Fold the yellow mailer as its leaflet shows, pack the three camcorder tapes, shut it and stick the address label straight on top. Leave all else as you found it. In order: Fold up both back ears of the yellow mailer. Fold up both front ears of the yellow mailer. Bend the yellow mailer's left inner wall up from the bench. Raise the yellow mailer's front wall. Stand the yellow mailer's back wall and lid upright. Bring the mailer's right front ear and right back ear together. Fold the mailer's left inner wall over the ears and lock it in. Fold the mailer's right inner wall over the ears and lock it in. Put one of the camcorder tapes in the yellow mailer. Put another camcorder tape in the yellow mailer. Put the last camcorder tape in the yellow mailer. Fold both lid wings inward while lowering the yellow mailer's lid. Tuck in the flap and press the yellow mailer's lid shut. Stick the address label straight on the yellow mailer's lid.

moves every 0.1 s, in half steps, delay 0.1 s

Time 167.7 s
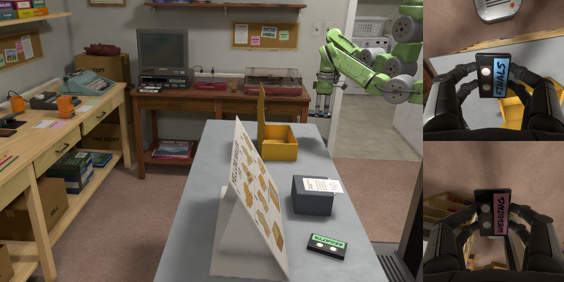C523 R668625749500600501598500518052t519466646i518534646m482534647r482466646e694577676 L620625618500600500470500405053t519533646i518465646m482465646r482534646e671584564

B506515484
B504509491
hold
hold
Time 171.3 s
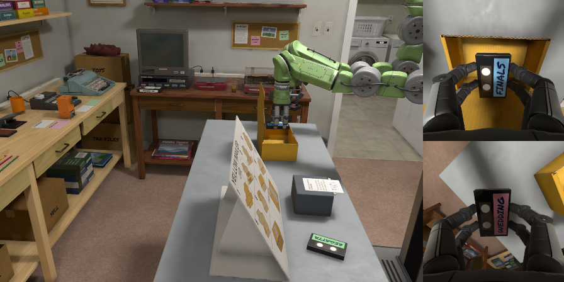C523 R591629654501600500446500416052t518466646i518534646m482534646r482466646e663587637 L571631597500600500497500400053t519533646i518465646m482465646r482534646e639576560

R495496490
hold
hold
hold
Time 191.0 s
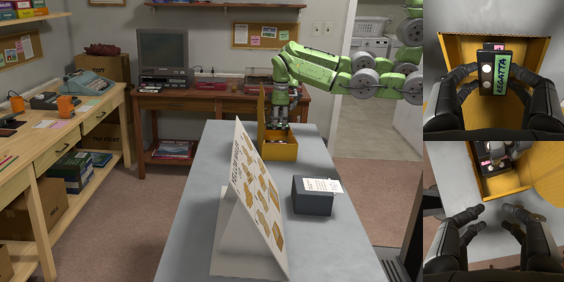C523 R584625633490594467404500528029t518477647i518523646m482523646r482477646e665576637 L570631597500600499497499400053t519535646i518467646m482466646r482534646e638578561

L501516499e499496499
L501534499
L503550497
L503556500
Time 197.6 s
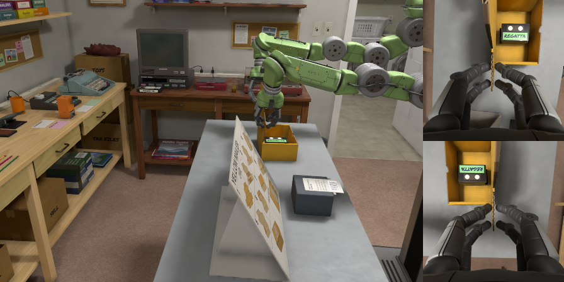C523 R554616631495593462400496502003t518492647i518511647m482510647r482489647e633560641 L552616563497593537600505497002t519508647i518490647m482489647r482508647e631568534

Rt500501500i500495500m500495500r500505500 Li500501500m500505500
Ri500498500m500495500r500505500 Lt500497498i500507497m500504498r500495497
Rt500508496i500490496m500491496r500509496 Lt500488493i500520489m500517491r500482490
Rt500518491i500478488m500479488r500521488 Lt500480488i500532481m500529482r500471481
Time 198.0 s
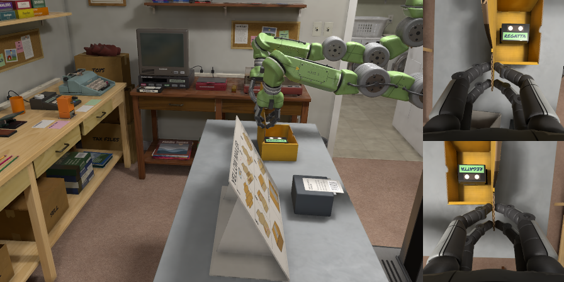C523 R554616631495592462400496502000t518493647i518508647m482507647r482493647e633560641 L552616563497593538600504497000t519505646i518492647m482492646r482506646e631568534

Rt500526485i500468479m500468479r500532479 Lt500476485i500536476m500533478r500466477
R506498500501502499500t500525485i500467478m500468478r500532478 L504498498500498500500t500477486r500467478
R508496500501516493500r500531479e499502499 L508498500500484492500i500535477m500532479
R514496499501532487500e503516500 L514496499499468486500e501500501
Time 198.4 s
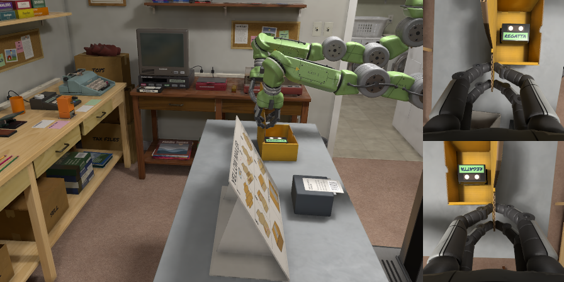C523 R554616631496593463401499510000t518495646i518507646m482507646r482494646e634561641 L553616563498593537600500505000t519505646i518492647m482492646r482505646e631568534

R521498497499550489500e529540494 L521496503500450492500e527524503
R529498494501564496500e552556487 L527498506498436496500e550540507
R533496490501574499500e565556481 L532498510499428499500e560538511
R533496484501578501500e565552475 L533498514497422500500e562534515
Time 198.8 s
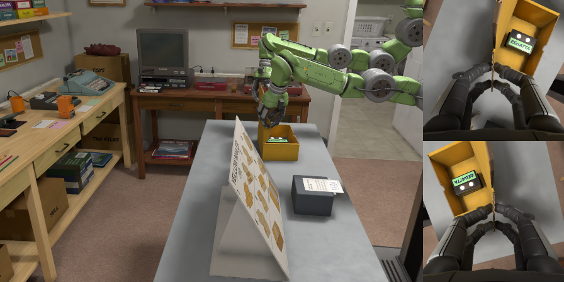C523 R558616630484593467413502549000t518494646i518507646m482507646r482494646e644571638 L556616564486593533590498544000t519505646i518493646m482492646r482505646e641575535

R529496480503580500500e558544471 L529498518497420500500
R523498477501580499500e549534469 L524498521500420500500
R517500475500580500500e546526466 L518500524500420503500
R517502472500580503500 L517502526499420504500
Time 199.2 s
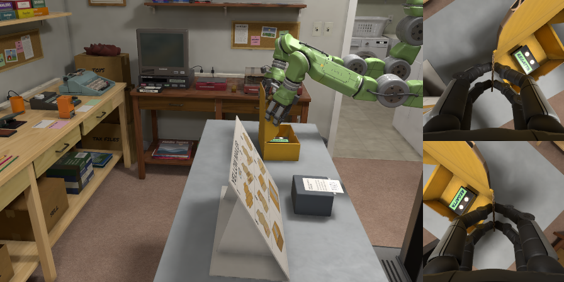C523 R563616626469593483454501589000t518494646i518507646m482507646r482494645e656580631 L561616568469593518550500587000t519505646i518493646m482492646r482505646e653579540

R518502473500576508500 L520504526500426508500
R521504473498568514500 L523506523504432514500
R526508480497550521500 L528510517505450521500
R530514487497532530500 L532516510506468529500
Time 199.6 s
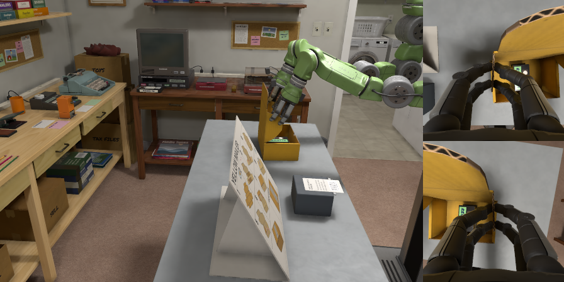C523 R566617621455589500501500600000t518494646i518507646m482507646r482494645e668586625 L565617573455589502505500600000t519505646i518493646m482492646r482505646e662582543

R535520494498514536500e548532497 L534522504503484535500e578562481
R537524498499504540500 L537526501502494540500
R538528499500500543500 L537530498501500541500i500533478r500469479
R535530499500500543500r500530481 L532534497501500541500
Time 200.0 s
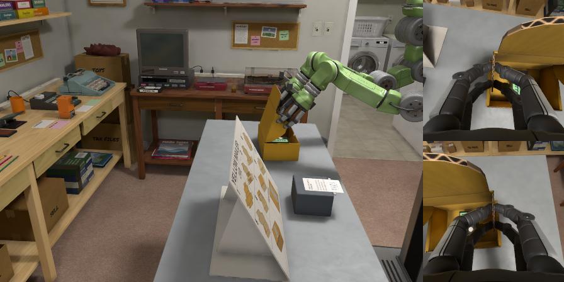C523 R573621620432574503507502600000t518494646i518507646m482507646r482494645e689597626 L572621573432574500498498600000t519505646i518493646m482492646r482505646e680594538

R530532500501500541500 L530536497501500541500
R527536500501500541500 L528538496501500541500
R524538500501500541500 L524542494500502543500
R523538502502498542500 L522544493500502543500
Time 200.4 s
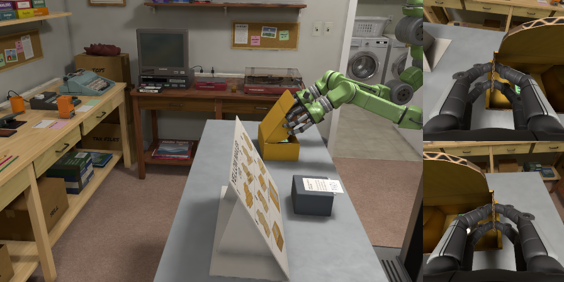C523 R578628621414550504506503600000t518494646i518507646m482507646r482494645e708606628 L577627573413550500499498600000t519506646i518493646m482492646r482505646e695603530

R520540502505496542500 L519544493497504543500
R516540503505494539500 L517544493495506539500
R510526501504496525500e526530501 L510530495497504524500e516520488
Re510520501
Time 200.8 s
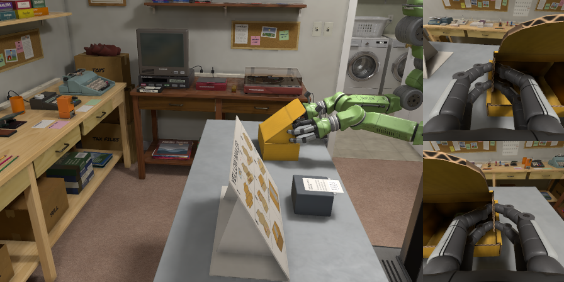C523 R581634621404527502502500600000t518494646i518507646m482507646r482494646e718612629 L580634573404526503503500600000t519505646i518493646m482492646r482505646e702610525

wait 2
R500500500
hold
Rt500513494i500482491m500483491r500516492
Rt500501500i500499500m500499500r500501500
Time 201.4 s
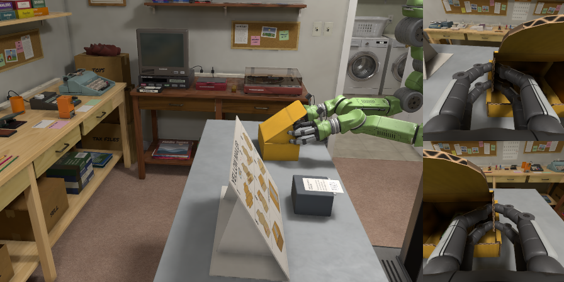C523 R581634621403526502502500600000t518494646i518507646m482507646r482494646e718613629 L580634573403526503503500600000t519506646i518493646m482492646r482505646e702610525

Rt500499500i500501500m500501500r500499500
Rt500499500i500501500m500501500r500498500
Rt500498499i500501499m500501499r500498499
Rt500498499i500502499m500501499r500498499
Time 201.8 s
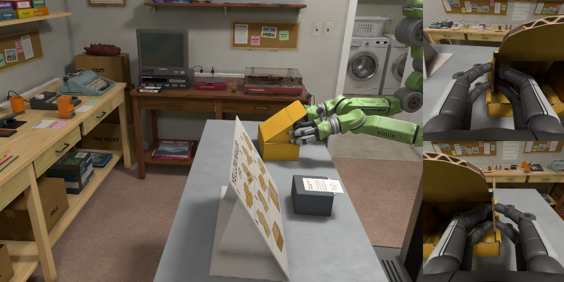C523 R581634621403526502502500600002t518491647i518509647m482510647r482492646e718613629 L580634572403526503503500600000t519506646i518493646m482492646r482505646e702610525

Rt500493499i500507499m500506499r500494500
Rt500494500i500506500m500506500
Ri500504501m500504501r500495501
hold
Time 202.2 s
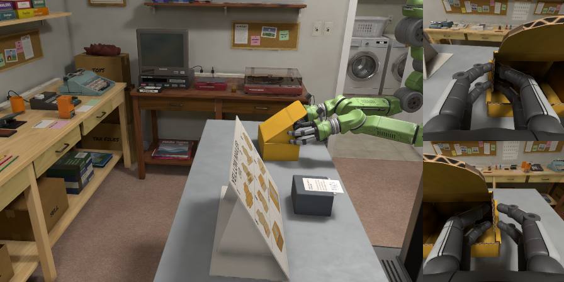C523 R581634621403526502502500600013t518485646i518515646m482515646r482487646e718613629 L580634572403526503503500600000t519506646i518493646m482492646r482505646e702610525

R506498500t500497500i500503500m500503500r500496500
R514496499i500503500r500496500
R523492499
R533490500m500501500
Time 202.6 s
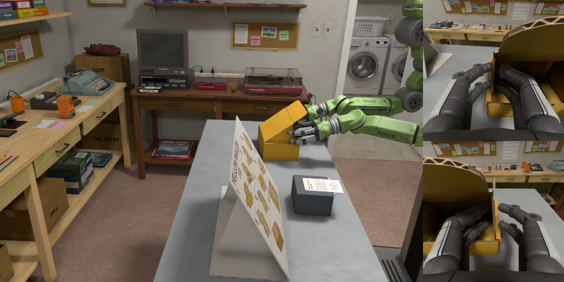C523 R584634621403526502502500600019t518483646i518517646m482517646r482483646e721613629 L580634572403526503503500600000t519506646i518493646m482492646r482505646e702610525

R541488502
R547488504
R549478499515494489500t500505500i500495500m500496500r500504500
R553462486544484472500
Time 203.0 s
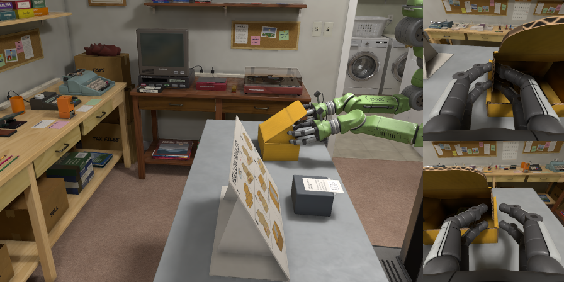C523 R593631621404529502501496600018t518483646i518517646m482517646r482483646e729609631 L580634572403526503503500600000t519505646i518493646m482492646r482505646e702610525

R554452473563474460500m500496500 L501504499500500500500
R555450466565466454500t500505500i500495500m500496500r500504500
R550450465564460453500i500495500m500496500r500504500 Lt500476485i500533479r500469480
R542446462562454451500t500505500i500495500m500496500r500504500
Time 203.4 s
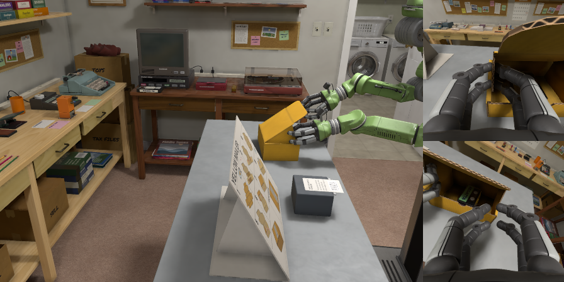C523 R605621615418557501471456585005t518490646i518511647m482512646r482487646e730600633 L580634572403525503503500600000t519505646i518493646m482492646r482505646e702610525

R519446458558450453500t500505500i500495500m500496500r500504500
R489446452553446453500t500505500i500495500m500496500r500504500
R466448448548442452500i500496500m500496500r500504500
R455448449543438452500m500496500r500504500
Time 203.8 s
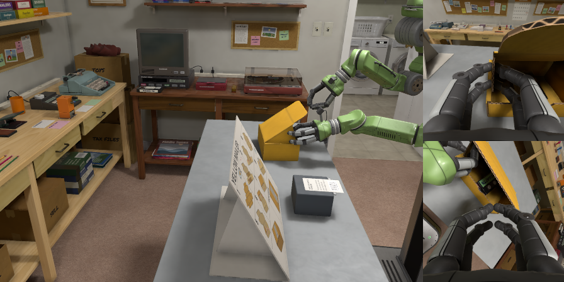C523 R605611605441581501428447544000t518494647i518507647m482508646r482492646e708592628 L580634572403525503503500600000t519505646i518493646m482492646r482505646e702610525

R456452456534440456500i500497499m500499500r500501500
R463460467525448463500t500505498i500492497m500495498r500505498
R476474479516464476500
R491488492507484490500t500505498
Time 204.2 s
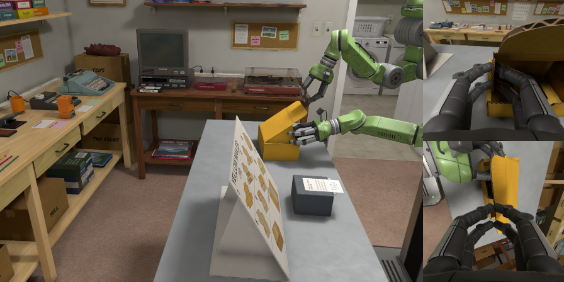C523 R598603598464593501407464504000t518494647i518506647m482506646r482493646e683583619 L580634572403525503503500600000t519505646i518493646m482492646r482505646e702610525

R501496499
hold
hold
R497516497499502504500i500494497e499528499 Le500498500
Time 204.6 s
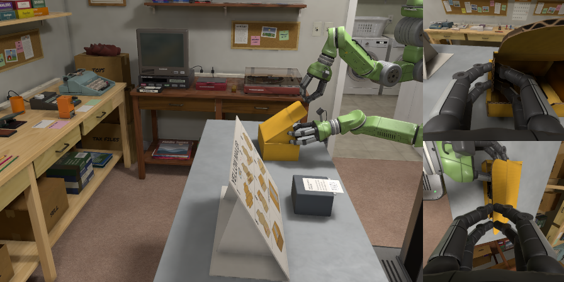C523 R598603597466594501406466502000t518494647i518506647m482506646r482493646e682582619 L580634572403525503503500600000t519505646i518493646m482492646r482505646e702610525

R493530493499502507500t500504498
R494528495
R494516497500500503500 Lt500481489i500526485m500526485r500476486
R497510500 L501500499t500493497i500509496m500509496r500491496
